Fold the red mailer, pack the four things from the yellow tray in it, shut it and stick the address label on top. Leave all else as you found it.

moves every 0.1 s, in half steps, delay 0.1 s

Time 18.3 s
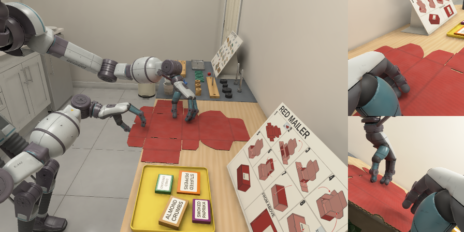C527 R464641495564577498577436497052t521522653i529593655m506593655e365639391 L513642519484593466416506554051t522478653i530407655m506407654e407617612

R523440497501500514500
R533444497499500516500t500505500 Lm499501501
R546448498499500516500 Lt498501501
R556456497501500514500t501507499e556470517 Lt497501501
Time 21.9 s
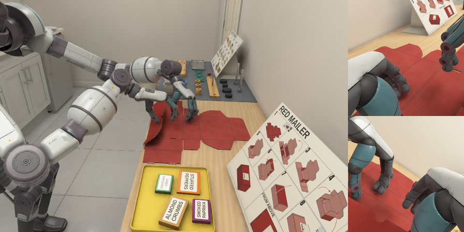C527 R494629494533594500594467497050t521523653i529593655m506593655e393626402 L513642519485593465416506553049t521477653i530407655m506407654e406618612

hold
hold
Lm500498502
Lt498508501
hold
Lt498508501
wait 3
Lt498509501m499497502
hold
Rt502506500 Lt498509500
hold
hold
L500528500501500504500m500496501
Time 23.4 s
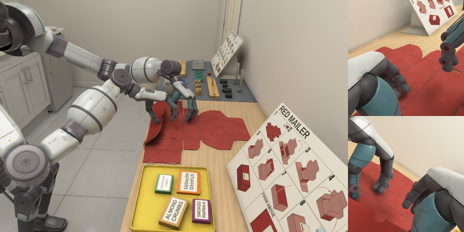C527 R494629494533594500594467497050t521523653i529593655m506593655e393626402 L513642519486593465416507554052t521480653i530407655m506407655e406618612

Lt498506500
Lt498505500
L502526499t499500500i500502499m500500501
Rt503505499 Lt500494500i500504500m500502500
Lt501491499i500506499m500503499
L502526499
Li500502500m500503500
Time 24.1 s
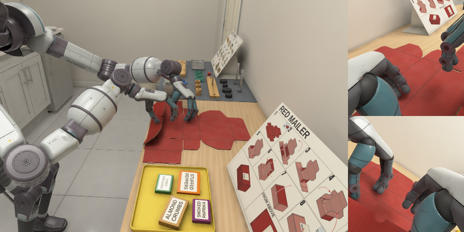C527 R494629494533594500594467497050t521523653i529593655m506593655e393626402 L512642520485593466416506553050t522478653i530410654m506406654e406618612

Lt499498500i500498500
Rt502506500 Lt499501500m499501501
Li500497500
R509522498 Lt499503501
R506518498 Li500498501
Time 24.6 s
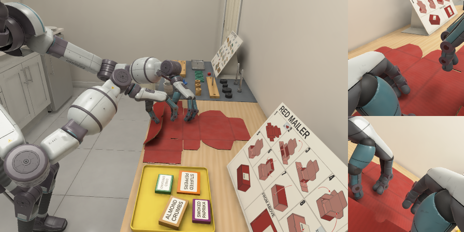C527 R494629494533594500594467497051t521522653i529593655m506593655e393626402 L513642519486593465416507553043t523472652i530410654m506407653e406618612

R500510497499500498500 Lt499504501
R480486490501500502500 L500516500i500499500m500500501
R458462482503500508500t501504500 L498502501i500499500
R440452461509498511500e482480453 L495464504502498503500
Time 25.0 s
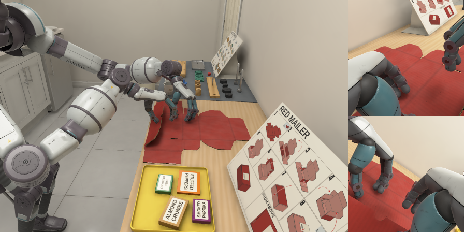C527 R492628494532595500595468497047t523526653i529593655m506593655e392626401 L513642519485593465416506554045t523473653i530408655m506408653e406618612

R431456440509498515500t499500501e469474433 L489426511506492501500
R437464412504500525500e471464429 L466416528514480499500t499502500i500499500
R452476395496500534500t498496500e481456436 L444434548523468497500
R469486410492500532500e491458452 L433452564529462495500t500501500
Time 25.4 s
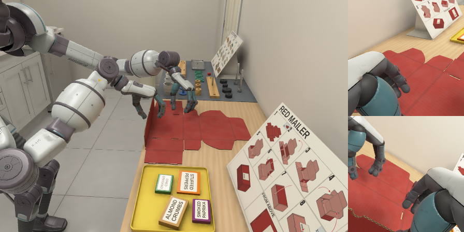C527 R478618481521598505598480496046t523527654i529594655m506593655e387620389 L510630522487594469412503547049t522476653i530407655m506407654e407613617

R483492438493502523500 L428458570532458496500
R493498468495502514500t499498500 L425462570533456497500
R497502490 L420468566532458496500
L405486557524472495500
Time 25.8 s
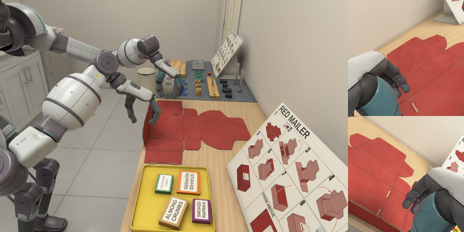C527 R473616467504600501600496496050t522523653i529594655m506593655e386614381 L495620538498599489402500518050t521477653i530407655m506407654e401607631

L397506546512486496500e443494561
L429514529506494498500
hold
hold
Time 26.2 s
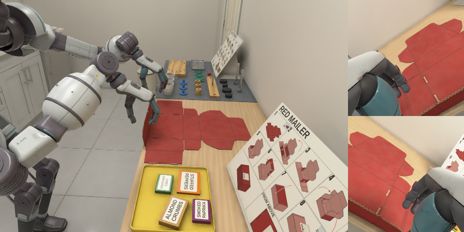C527 R473616467504600501600496496050t521523653i529594655m506593655e386614381 L476618548505600499400505504050t521477653i530407655m506407654e391605642

hold
L500502500
hold
L497500502
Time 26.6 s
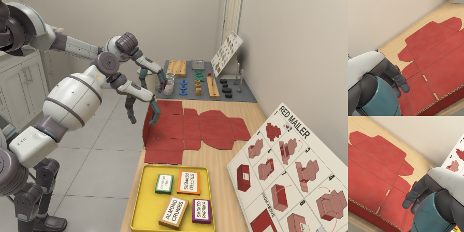C527 R473617466503600501600497496050t521523653i529594655m506593655e386614381 L476619548503600500400503504050t522477653i530407655m506407654e391605641

L497500502
hold
hold
hold
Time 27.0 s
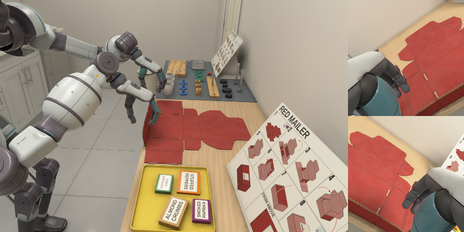C527 R473616467504600500600497496050t521523653i529594655m506593655e386614382 L476618548503600500400503504050t521477653i530407655m506407654e391605642

R494522495500502487500t500501500i500499500m500499500 L486520495499496488500t500499500i500501500
R488542491500502477500t500505500i500495500m500496500 L477540493499492478500t500496500i500504500m500503500
R490554493499502483500t500508500i500492500m500492500 L480552493499494483500t500492500i500508500m500507500
R498554497500500493500t500511500i500490500m500490500 L496552495500496490500t500490500i500510500m500510500
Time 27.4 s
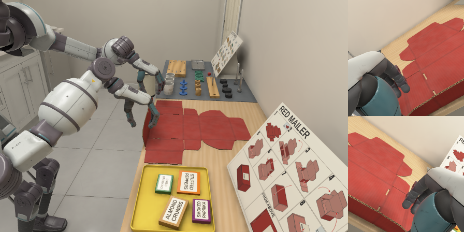C527 R473621466512599500599488495048t521524653i529592655m506592655e380617379 L474623548511599499401511501048t522476653i530408655m506407654e387608643

R507558500t500502500i500498500m500499500 L507560500t500498500i500501500m500503500
R510554500t501509498i500493499m500497499 L510558500t500495499i500504499m500501500e486514501
R506532501t500501500i500497500m500498500 L506534501t500501500i500502500m500501500
Rt500504500i500496500m500495500 L500510500t500497500i500504500m500504500
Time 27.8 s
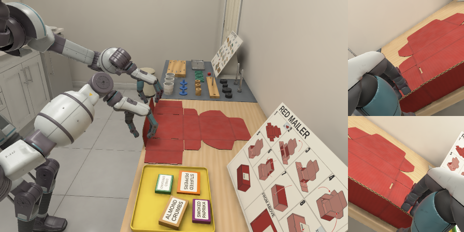C527 R473632465514599500599486495033t521532653i529585655m506586654e374621378 L474634547515599500401515499035t522469653i530414654m506414654e382613643

Rt500499500m499500500 Li500503500m500504500
Rt501510498i500493498m500497499 Lt500496500m500504500
Rt499500500i500499500m500499500 Lt500494499i500504499m500501500
Rt500502500i500498500 Lt501486497i500509498m500504499
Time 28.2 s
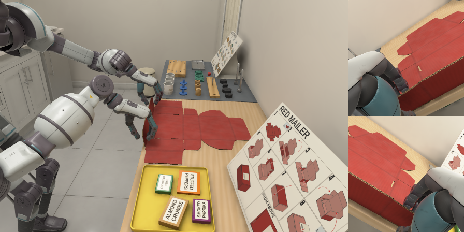C527 R473633465515599500599485495025t522536653i529580654m505582654e374622378 L474636547515599500401515499027t522466653i530419654m506418654e382613644

R502500499t500506498i500496499m500497499 L502500499t500500501i500500501m500501500
R502500499t500498500i500502500m500499500 L503500498t500499500i500500501m500502500
Rt500497501 Lt499507502i500495501m500499501
Rm500501501 L502502499i500498500
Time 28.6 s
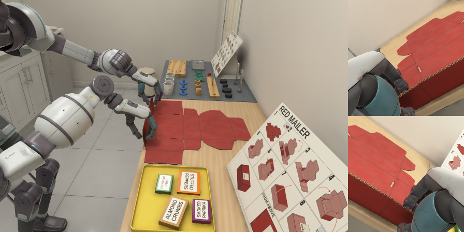C527 R474634465515599500599485495016t522541651i529576653m506579654e374622378 L475636547515599500401515499019t522461653i530422654m506421654e382614643

hold
hold
Rt500503500i500499500m500497500 Lt500496500i500502500m500503500
Rt500506500i500497500m500495500 Lt500494500i500504500m500505500
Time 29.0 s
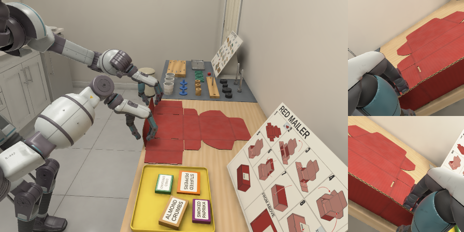C527 R474634465515599500599485495024t522536653i529580654m506580654e374622378 L475636547515599500401515499024t521464653i530420654m506420655e382614643

Rm500495500 Lt500494500i500504500m500505500
Rt500505500i500496500m500495500 Lt500495500i500504500m500505500
Rt500504500i500496500m500495500 Lt500495500i500504500m500505500
Rt500504500m500495500 Lt500495500i500504500m500505500
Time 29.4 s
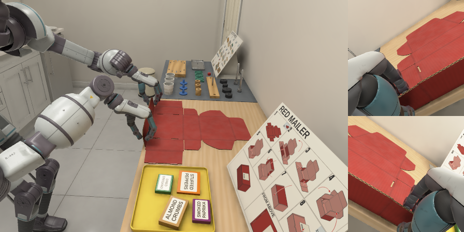C527 R474634465515599500599485495013t522542653i529576654m506574655e374622378 L475636547515599500401515499012t521457653i530425654m506426655e382614643

Rt500504500i500496500m500495500 Lt500495500i500505500m500505500
Rt500504500i500496500m500495500 Lt500495500i500505500m500505500
Rt499504500m500495500 Lt500495500i500505500m500505500
Rt499504500i500496500m500495500 Lt500500499i500505500m500500499
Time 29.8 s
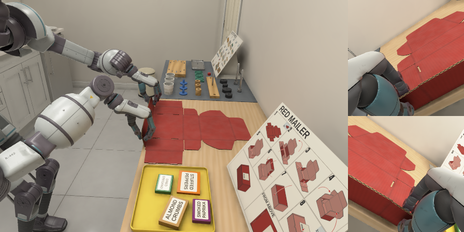C527 R474634465515599500599485495003t522546653i529572654m506568655e374622378 L475636547515599500401515499002t522453654i530430655m506431655e382614643

Rt500499499i500496500m500500499 Lt500496499i500501500m500502499
Rt500499499i500496500 Lt501486495i500506497m500505497
Ri501496500 Lt502477492i499511495m500508497
Rt500508498i500497499m500496499 Lt503474490i499515494m500509496
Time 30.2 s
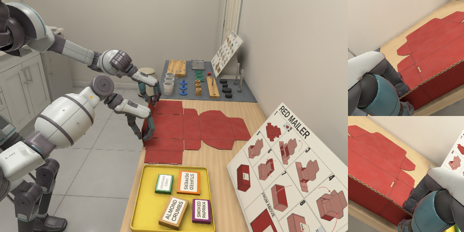C527 R474634465515599500599485495002t522545653i529568655m506568654e374622378 L475636547515599500401515499000t521451653i530432654m506432655e382614643

Rt501518495i500492497m500493498
Rt502526491i499487494m501491497 Lm501509496
Ri499486494m501491496 Li500514494
hold
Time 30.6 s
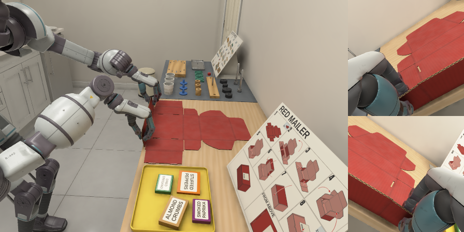C527 R474634465515599500599485495000t522549653i530567654m506566655e374622378 L475636547515599500401515499000t521450653i529433654m505433655e382614643

hold
Ri500486494
Rt503523491
L500498500
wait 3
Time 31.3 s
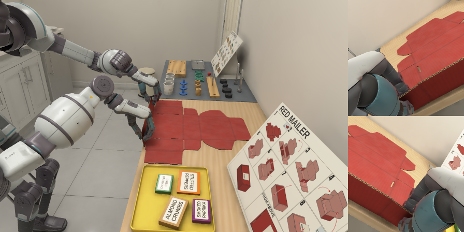C527 R474634465515599500599485495000t522549653i529567654m506566655e374622378 L475636547515599500401515499000t522450653i530433654m506433655e382614643

R513500500497478502500e504478482 L512498499504524505500
R527498502495454506500 L523498497506548508500
R531498504496444511500 L529496495506556508500
R530500507496444511500 L527498492504556509500
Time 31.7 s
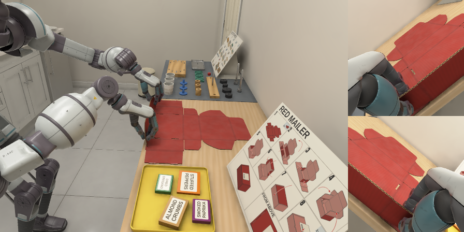C527 R477633466512599499598489517000t521549653i529567654m506566654e375618375 L478636546511599500403511522000t522450653i530433654m506433654e383610645

R527500509497444510500 L527498489502556509500
R526502511499444508500 L526498488502556509500
R524502515500444507500 L525498486502556506500
R522502516499444506500 L522500483501556504500
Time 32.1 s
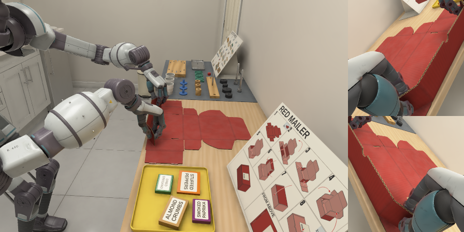C527 R482633467505600499582496557000t521549653i529567654m506566654e380610374 L483635544505600500420503560000t521450653i530433654m506433655e387603646

R518502517500444503500m501490495 L519500483501554502500
R516502518501444502500 L515498481500554500500
R513500520500444500500 L511500479500556500500
R511500521498446501500 L509500478503556500500
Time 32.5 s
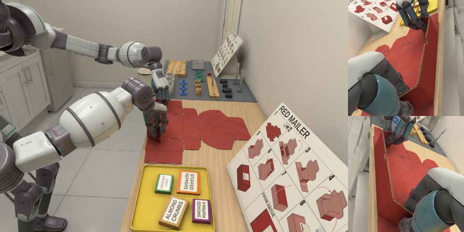C527 R486633471504600500551498586000t521549653i529566654m506566654e387607377 L487635541504600500452502588000t521450653i530433654m506432655e394600642

R509500521498446501500 L507500477503554500500
R504500522498444501500 L506500475503554500500
R503500523497444500500 L502500476503556500500
R503500523497444500500 L500500477503556500500e545488450
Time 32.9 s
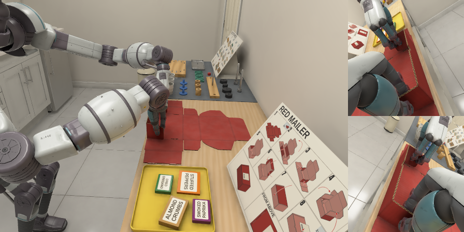C527 R487633476504600501511499599000t522549653i529566654m506566654e396605385 L488635536504600499492501600000t521451653i530433654m506432655e403600633

R500500523497446502500 L497502477503554500500
R495502524497446502500 L496500478503554500500
R493502523496444501500 L493502478506556501500
R492500519496448501500e538478544 L493500478506552501500
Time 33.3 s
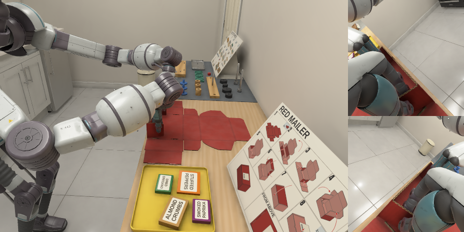C527 R487633481504600501469500595000t522549653i529566654m506566654e406602396 L488635531504600498534500594000t521450653i530433654m506432655e411598623

R496500511496468501500 L493500485504532502500
hold
R498502501498500501500
hold
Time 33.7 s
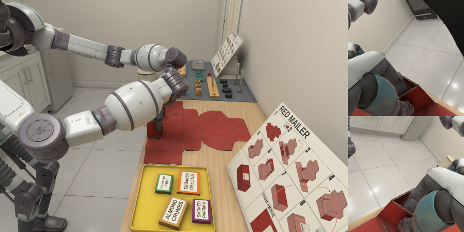C527 R486633483504600501450501587000t522549653i529566654m506566654e411599402 L487635528503600499552499585000t521451653i530434654m506432655e417597615

Rt502517494i500490496m500492496 Lt502481493i499510496m500507496
Rt501506498i500497499m500497499 Lt501494498i500503499m500503499
Rt500499500i500501500m500501500 Lt500501500i500499500m500499500
L500500500502500499500
Ri500501500m500501500 Li500499500m500499500
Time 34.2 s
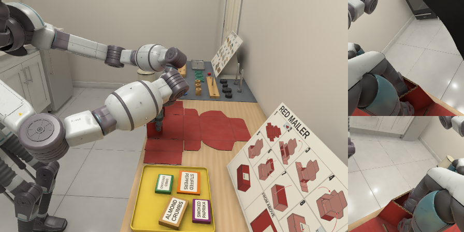C527 R486633483503600501451501587000t522546653i529567654m506567655e411599402 L487635528503600499552499586001t521453654i530432654m506431655e417597615

Rt500500499i500501500m500501500 Lt500500499i500499500m500499500
Rt500498500i500503500m500503500 Lt500502500i500497500m500497500
Rt500493500i500507500m500509500 Lt500507499i500493500m500494499
R500500500t500489500i500510500m500511500 Lt500511499i500490500m500491499
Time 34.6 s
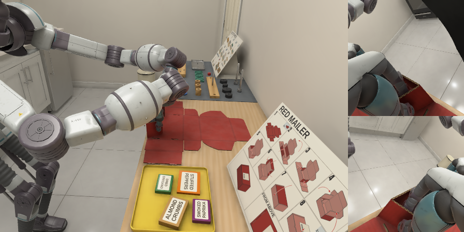C527 R486633483503600501451501587004t522545653i529569654m506569655e411599402 L487635528503600500552499585005t521455654i530430654m506429655e417597615

Rt500485500i500512501m500512500 Lt500515499i500488501m500490500
Rt500483499i500513501m500511500 Lt500516499i500488500m500489500
Rt500482499i500512500m500511500 Lt500517499i500488500m500489500
Rt500482498i500512500m500511500 Lt500517499i500488500m500489500
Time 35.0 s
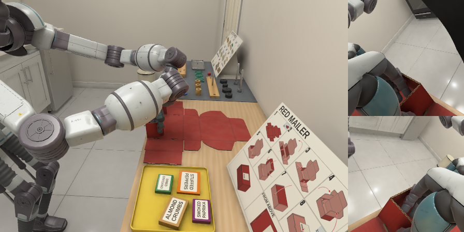C527 R486633483503600500451501587037t522527653i529584655m506584655e411599402 L487635528503600500552498585035t522472652i530416654m506417655e417597615

Rt499487499i500507500 Lt500514499i500491500m500492500
Rt499499500 Lt500503500
Rt499507502 Lt500494501
Rt500509502 Lt499494501i500501500
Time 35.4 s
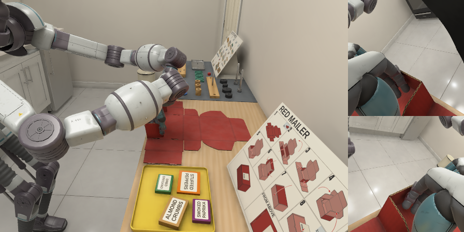C527 R486633483503600500451501587058t521514652i530593655m506593655e411599402 L487635528503600500552498585059t522485652i530406654m506407654e417597615

Rt500508501 Lt500499501i500501500
Rt500506500 Lt500496501i500503500m500502500
Lt501489499i500507499m500504499
Lt501485499i500509499m500506499
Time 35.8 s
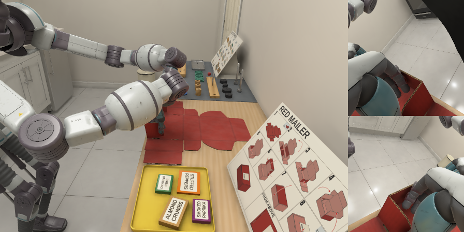C527 R486633483503600500451501587050t521523654i530593655m506593655e411599402 L487635528503600500552498585052t522480653i530408654m506408654e417597615

Lt500499500i500498500m500498500
R500498500500502500500t500501500 L498500501500496500500t499504501i500494501
R502492493500518500500 L500492507498482501500t499508501
R503484485502536499500t500500499 L504484515498464501500
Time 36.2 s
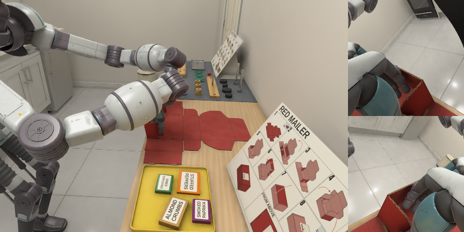C527 R486633483503600500453501588048t521524653i530593655m506593655e411599402 L486635529503600500549499587048t522476653i530408654m506408654e417597616

R503476478502550499500t500499500 L505476519497450500500t500501500
R503472475503558500500t500498500 L504474525497442500500e463496561
R501472474504560499500 L502470526497440500500t500499500e460490563
R501470474503560498500 L499470526497440500500t500499500
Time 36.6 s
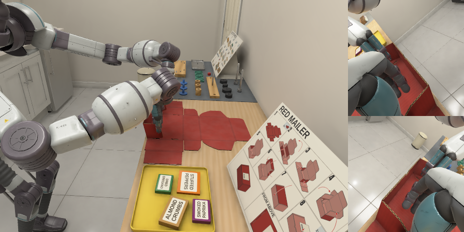C527 R487628478503600500490500600050t521523653i530593655m506593655e405601393 L488630533503600500513499599051t521478653i530407655m506407654e411597625

R498468474502562499500 L498468527497438500500
R495468474504562499500 L495468526496438501500
R492472473507560500500 L492470526493440500500
R485480474510558500500e451498449 L488480527490442500500
